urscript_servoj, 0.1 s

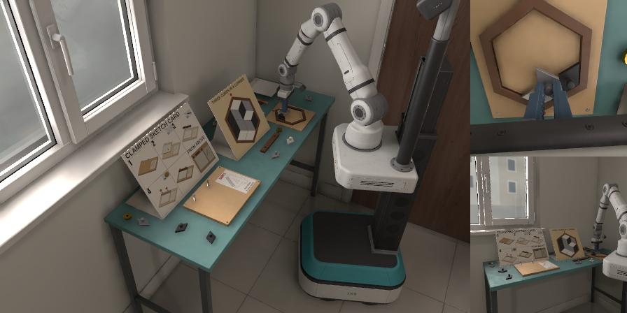R joints 47 39 113 1 28 -27, 390 -356 51, 0 1 -100, 35 94 1, 11. Torso joints 481. Base. Camera 413 1506 1231, 10 -77 -63, -99 -12 -1
servoj([0.8253, 0.6881, 1.9762, 0.0112, 0.4844, -0.4781])
rq_move(230)
set_torso([0.481])
set_base([0.000, 0.000, 0.0000])

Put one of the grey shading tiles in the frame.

servoj([0.8252, 0.7164, 1.9735, 0.0116, 0.4574, -0.4787])
rq_move(255)
